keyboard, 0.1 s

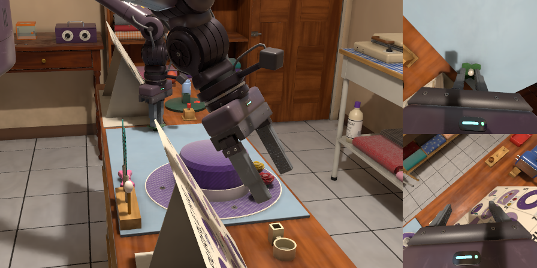R 104 302 623, 51 82 -24, -43 0 -90, 89. L -126 511 1428, 0 100 0, -49 0 -87, 22. Base. Camera 546, 1 36 93, 100 -2 0

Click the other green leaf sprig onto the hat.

L> x15
